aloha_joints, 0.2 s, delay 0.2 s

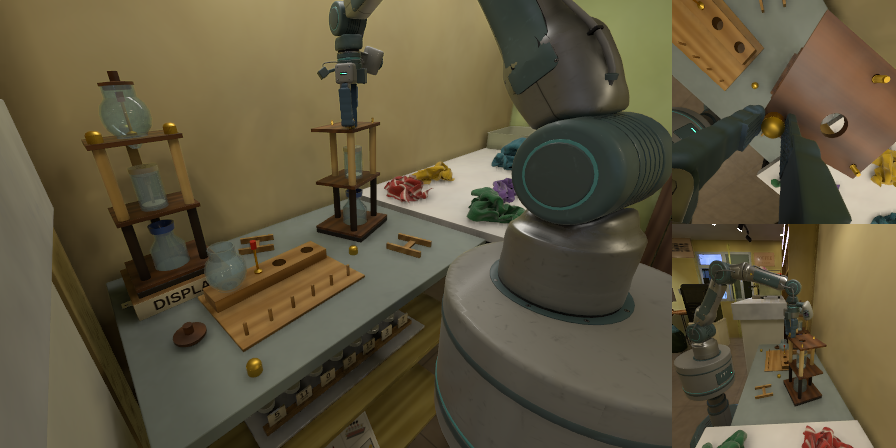R joints -8 29 78 0 73 133, 628 84 356, 0 1 -100, 82 -58 0, 25. Torso joints 197. Base. Camera -227 411 453, 87 -27 -41, -32 -95 -6
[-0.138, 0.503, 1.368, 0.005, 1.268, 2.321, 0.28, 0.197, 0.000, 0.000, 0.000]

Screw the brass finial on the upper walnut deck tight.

[-0.134, 0.485, 1.398, 0.001, 1.257, 2.948, 0.39, 0.197, 0.000, 0.000, 0.000]
